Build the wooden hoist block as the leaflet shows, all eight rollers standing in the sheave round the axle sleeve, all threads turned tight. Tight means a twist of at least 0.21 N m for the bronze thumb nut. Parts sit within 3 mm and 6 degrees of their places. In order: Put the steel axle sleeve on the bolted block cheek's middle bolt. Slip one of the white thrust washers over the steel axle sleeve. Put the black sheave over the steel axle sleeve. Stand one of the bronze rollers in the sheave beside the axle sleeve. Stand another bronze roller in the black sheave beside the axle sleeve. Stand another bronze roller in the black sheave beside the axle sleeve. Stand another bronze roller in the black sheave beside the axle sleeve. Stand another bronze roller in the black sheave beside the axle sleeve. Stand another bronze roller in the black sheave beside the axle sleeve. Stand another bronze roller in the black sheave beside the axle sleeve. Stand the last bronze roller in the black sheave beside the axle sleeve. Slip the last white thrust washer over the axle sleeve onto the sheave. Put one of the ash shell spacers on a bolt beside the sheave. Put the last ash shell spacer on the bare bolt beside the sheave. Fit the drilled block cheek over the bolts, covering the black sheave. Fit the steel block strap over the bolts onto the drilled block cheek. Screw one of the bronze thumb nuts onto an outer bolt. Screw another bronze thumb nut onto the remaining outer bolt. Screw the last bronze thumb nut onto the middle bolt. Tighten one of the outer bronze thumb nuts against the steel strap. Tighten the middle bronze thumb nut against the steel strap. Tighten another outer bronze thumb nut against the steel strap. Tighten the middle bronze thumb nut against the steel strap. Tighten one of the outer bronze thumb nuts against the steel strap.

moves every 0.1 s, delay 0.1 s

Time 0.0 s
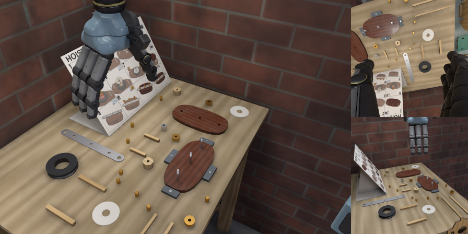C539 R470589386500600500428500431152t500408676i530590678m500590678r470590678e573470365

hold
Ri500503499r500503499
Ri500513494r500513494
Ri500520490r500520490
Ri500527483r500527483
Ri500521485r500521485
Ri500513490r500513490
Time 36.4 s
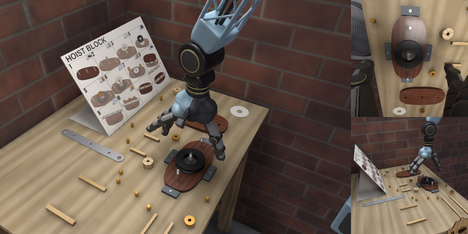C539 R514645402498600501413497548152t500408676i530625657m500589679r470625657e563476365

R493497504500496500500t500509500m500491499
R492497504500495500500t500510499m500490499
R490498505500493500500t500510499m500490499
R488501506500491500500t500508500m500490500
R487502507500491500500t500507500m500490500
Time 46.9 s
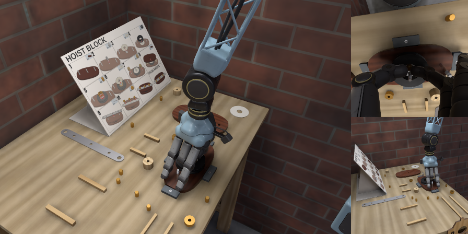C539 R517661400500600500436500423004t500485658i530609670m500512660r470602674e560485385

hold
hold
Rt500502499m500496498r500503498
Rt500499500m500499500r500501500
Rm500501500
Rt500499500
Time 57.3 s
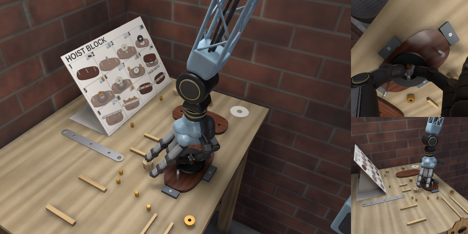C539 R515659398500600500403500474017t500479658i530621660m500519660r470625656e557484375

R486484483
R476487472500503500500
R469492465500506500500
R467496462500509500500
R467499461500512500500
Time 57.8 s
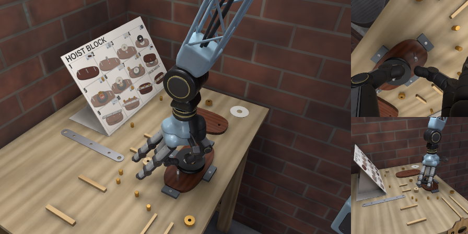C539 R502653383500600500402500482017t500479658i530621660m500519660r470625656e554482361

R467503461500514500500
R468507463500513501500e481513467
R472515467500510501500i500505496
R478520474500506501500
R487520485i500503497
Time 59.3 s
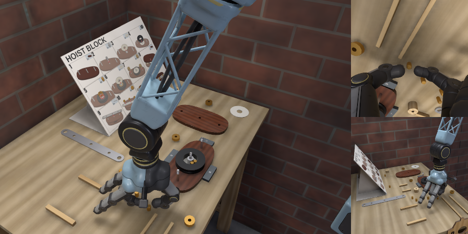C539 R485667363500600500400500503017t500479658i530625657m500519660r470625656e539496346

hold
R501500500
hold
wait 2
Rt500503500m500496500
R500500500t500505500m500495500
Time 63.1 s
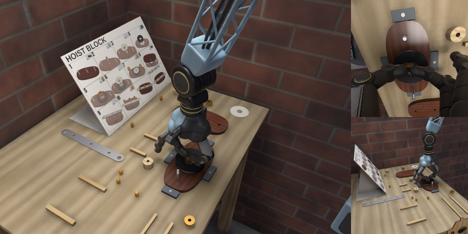C539 R512658399500600500423501564004t500483658i530595676m500511660r470595676e551486364

hold
hold
R500500501500501501500
R499501501
R500501501500500500500
R500502500
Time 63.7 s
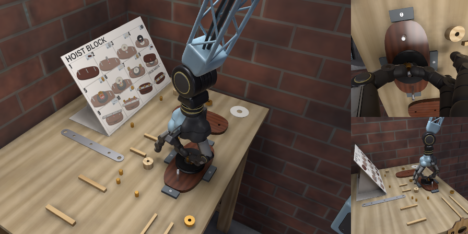C539 R512658399500600500423500564004t500483658i530595676m500511660r470595676e551486364

R500502500
R500503500
R500503500
R500503500
R501502500
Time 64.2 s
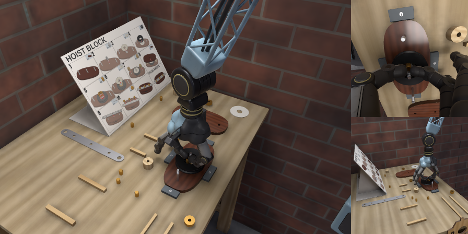C539 R512660399500600500423500564004t500483658i530595676m500511660r470595676e550487365

R501502500
R500503500
R500503500
R500502500
hold
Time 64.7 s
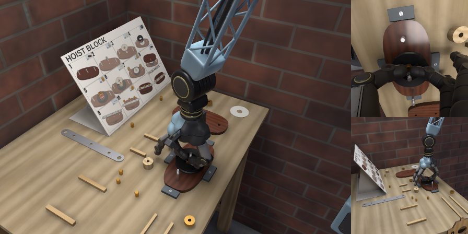C539 R512661399500600500423500564004t500483658i530595676m500511660r470595676e549488365

hold
Rt500504498m500495498
Rt500501499m500498499
Rt500499500m500501500
hold
Rt500498500m500502500
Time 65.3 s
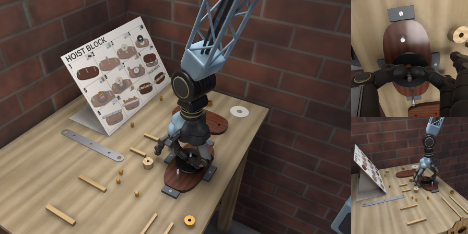C539 R512661399500600500423500564005t500483658i530595676m500512660r470595676e549488365

Rt500496500i500513493m500505500r500513493
Rt500497500i500520489m500505500r500520489
Rt500499500i500520488r500520488
Ri500516489m500502500r500516489
Ri500510492r500511492
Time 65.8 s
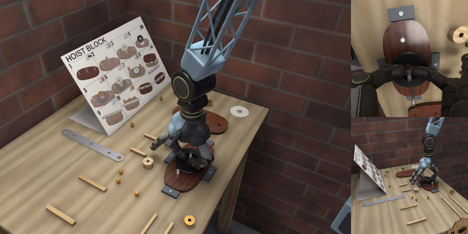C539 R512661399500600500423500564013t500480658i530618663m500517660r470617663e549488365

Ri500506495
Ri500502498r500503497
Ri500504496
Rr500503497
Ri500504496r500504496
R500499500t500498500i500505496m500502500
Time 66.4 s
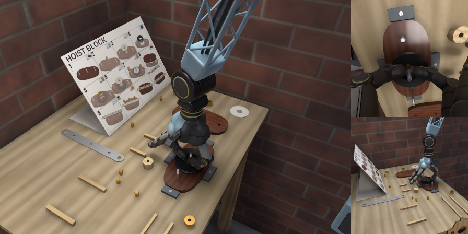C539 R512661399500600500423500564014t500480658i530621660m500517660r470621660e549488365

R500494500r500505496
R499488499i500503497r500503497
R493483494500502500500
R484483489500505500500
R472487481500508500500
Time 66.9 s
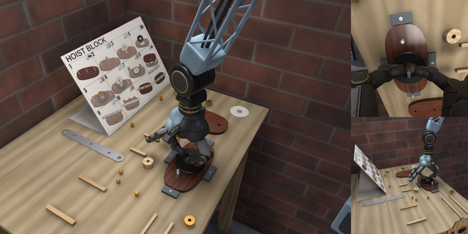C539 R509655397499600500426500567017t500479658i530625656m500519660r470624657e551484360

R463492474500511500500
R460496472500512500500
R459499472500511500500e483514466
R459502472500511500500
R460507472500512500500
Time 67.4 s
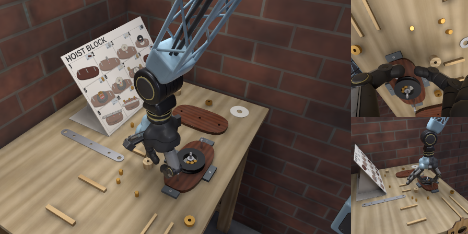C539 R487653381500600500442500581017t500479658i530625656m500519660r470624657e543490342

R466515477500511501500
R475521482500509501500
R486521490500505501500
R495516497
R500508501
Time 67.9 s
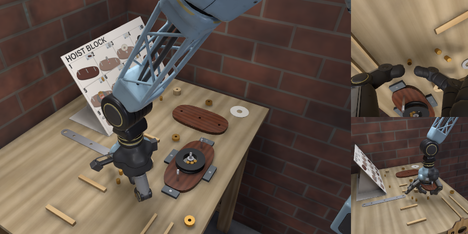C539 R476663373500600500453500588017t500479658i530625656m500519660r470624657e535501336

hold
hold
hold
R501504500
R501508500
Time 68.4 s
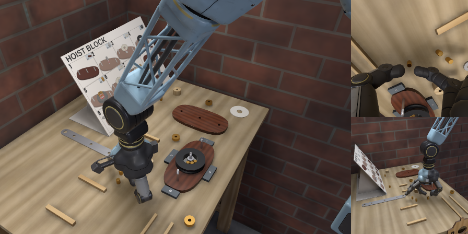C539 R476664373500600500453500588017t500479658i530625656m500519660r470624657e535501336

R500510500
R500509500
R501505500
hold
hold
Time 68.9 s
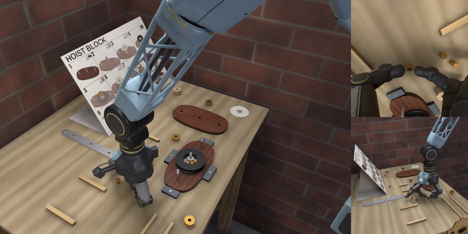C539 R476667373500600500453500588017t500479658i530625656m500519660r470624657e533504337

Rt500502500m500498500
Rt500506500m500495500
hold
Rm500495500
Rt500503500m500495500
Rt500503500m500495500
Rt500499500m500499500
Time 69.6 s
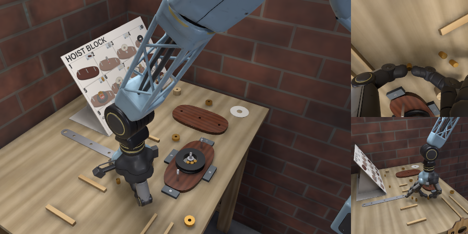C539 R476667373500600500453500588005t500484658i530625656m500512661r470624657e533503337

Rt500501499i500498502m500497498r500499501
Rt500502498i500493506m500495497r500494505
Ri500493506m500496497r500493506
Rt500504498i500492506m500494497r500492506
Ri500492506r500492506
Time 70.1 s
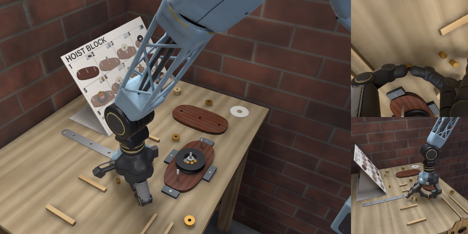C539 R476667373500600500453500588005t500484658i530619662m500512660r470619662e533503337

Rt500505497i500492506m500493496r500492506
R500499500i500492505m500492496r500492505
R500493501i500492505r500492505
R502485501i500492505r500492505
R507474505i500492505r500492505
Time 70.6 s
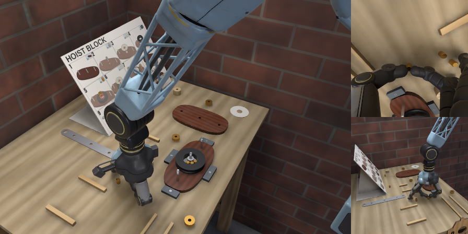C539 R476665373500600500453500588004t500484658i530607670m500512660r470607670e535501337

R514467511i500492504r500492504
R524470520e520475505
R532478526500501499500i500496502r500495502
R536488529500504499500i500496501r500497502
R538495530500508500500
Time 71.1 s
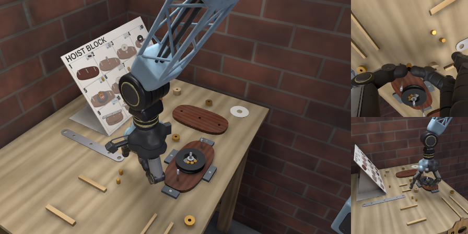C539 R488651383499600500454500589004t500484658i530597675m500512660r470597675e545489342

R539501531500510500500
R538504530500511499500
R534509527500510499500
R528512522500508499500
R517514513
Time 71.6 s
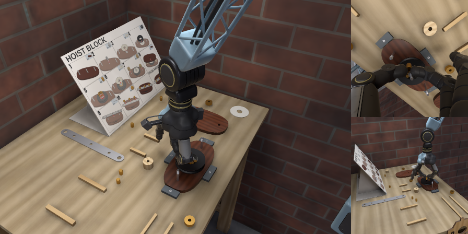C539 R507653399499600500471500596004t500484658i530594676m500512660r470595677e548486354

R507513505500502500500
R501508501
hold
R500500500
hold
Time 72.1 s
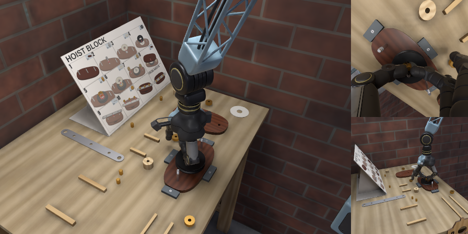C539 R510658401500600500474500597004t500484658i530594676m500512660r470595677e547488357

hold
R500500501
hold
R500501501
R500502500
R500502500
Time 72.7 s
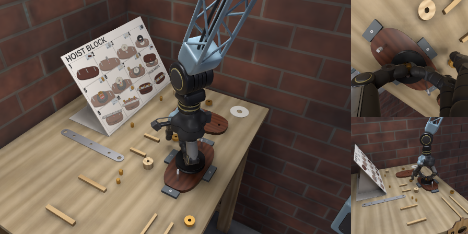C539 R510659401500600500474500597004t500484658i530594676m500512660r470595677e547489357

R500502500
R501503500
R501503500
R500502501
R500502501
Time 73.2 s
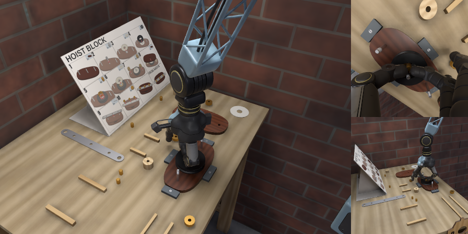C539 R510660401500600500474500597004t500484658i530594676m500512660r470595677e546489358

R500503500
R500503500
R500502500
R501502500
R501501500
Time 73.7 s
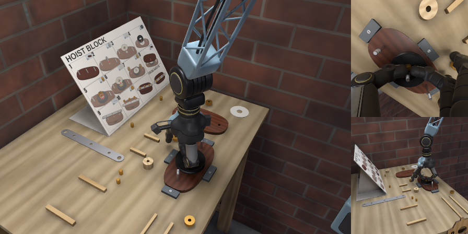C539 R510661401500600500474500597004t500484658i530594676m500512660r470595677e545490359

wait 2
Rt500503498m500496498
Rt500501500m500499500
Rt500499500m500501500
hold
Rt500498500m500502500
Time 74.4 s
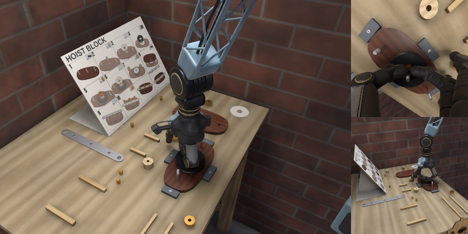C539 R510661401500600500474500597005t500484658i530594676m500512660r470595677e545490359

Rt500496500i500513493m500505500r500514492
Rt500497500i500522488r500521488
Rr500520487
Ri500513492r500513490
Ri500510492r500509492
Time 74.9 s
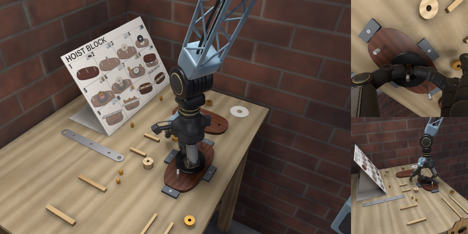C539 R510661401500600500474500597013t500481658i530615665m500517660r470615665e545490359

Ri500508493r500511491
hold
Rr500505496
Ri500502499r500503497
Rr500501499
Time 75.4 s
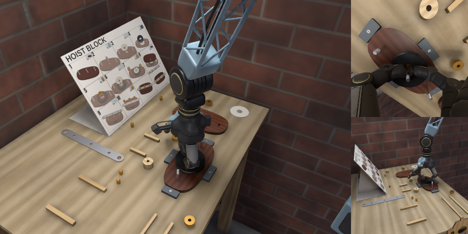C539 R510661401500600500474500597014t500480658i530624657m500517660r470624658e545490359

R500496500t500498500m500502500r500501499
R500489500
R494485498500498500500e504494486
R483485495500496500500e500497482
R469489489500494500500e494503482
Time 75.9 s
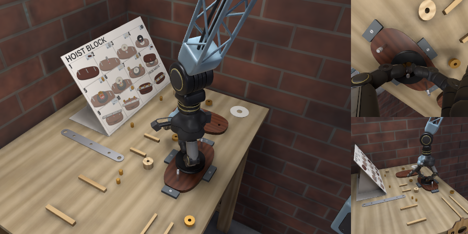C539 R507656400499600500471500596017t500479658i530625657m500519660r470625657e547488354

R458495486500492500500e488509483
R451500484500490500500e484515484
R449503483500489500500e482518486
R450504483500489500500e482520488
R451505483500490500500e482522490
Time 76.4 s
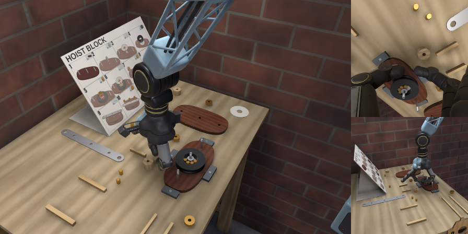C539 R484655392500600500456500590017t500478658i530625657m500519660r470625657e538496345

R452508484500490500500
R455511485500490501500
R466513489500493501500
R482514494500497501500
R494511498
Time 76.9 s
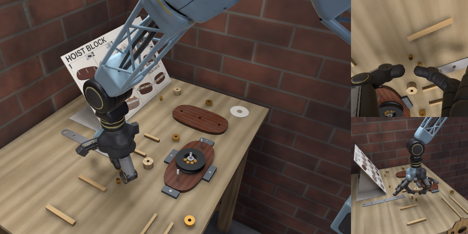C539 R462661385501600500442501582017t500478658i530625657m500519660r470625657e529509343

R500505500
hold
hold
hold
R501504501
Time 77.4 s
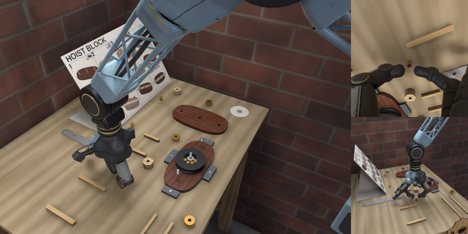C539 R461663384500600500442500581017t500478658i530625657m500519660r470625657e529509343

R501508501
R501509500
R500508500
R501505500
hold
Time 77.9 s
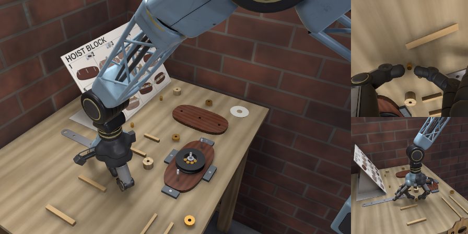C539 R461667384500600500442500582017t500478658i530625657m500519660r470625657e527512344

hold
hold
Rt500504500m500496500
Rt500506500m500495500
Rm500495500
Rt500504500m500495500
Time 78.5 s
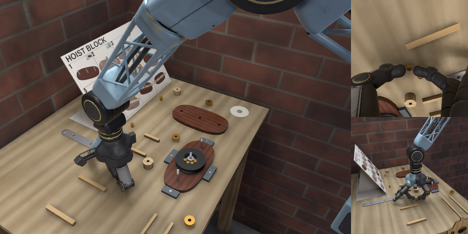C539 R462667384500600500442500582010t500482658i530625657m500515660r470625657e527512344

Rt500504500m500495500
Rt500504500m500495500
Rt500500499m500498499
Rt500501497i500498502m500495496r500497503
Ri500495505r500494505
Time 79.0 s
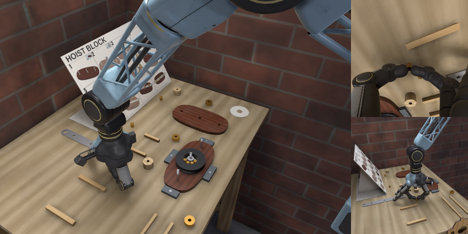C539 R462667384500600500442500582004t500484658i530625657m500512660r470624657e527512344

Rt500504498i500493506m500494497r500493506
Rt500505498i500492506m500494497r500493506
Ri500492506m500493497r500492506
Rt500506497i500492506m500492496r500492506
R501496502i500492505r500494504
